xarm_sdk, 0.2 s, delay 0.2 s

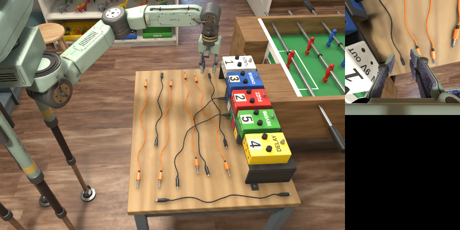R 812 214 94, 6 3 -100, -94 34 -4, 36. Base. Camera 583 -745 843, 5 68 -73, 100 -8 0
arm.set_servo_cartesian([812.1, 214.1, 94.3, -177.5, 2.9, -109.8])
arm.set_gripper_position(253)
base.move(0.0, 0.0, 0.0)

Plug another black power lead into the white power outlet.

arm.set_servo_cartesian([829.8, 257.3, 56.2, -177.2, 3.1, -92.1])
